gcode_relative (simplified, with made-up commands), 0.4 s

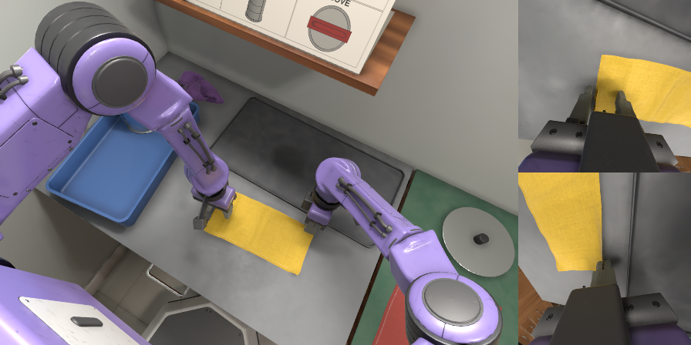R 503 -93 25, -27 -4 -96, 95 14 -27, 2. L 411 136 24, 0 -6 -100, 16 -98 6, 44. Base. Camera 219 -79 798, 40 22 -89, 55 -84 4

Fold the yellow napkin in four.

T1 G91 G1 X0.0 Y0.0 Z0.0 A0.0 B0.0 C0.0 S0.0
T2 G91 G1 X0.2 Y-0.5 Z-3.0 A0.1 B-0.4 C0.4 S43.9
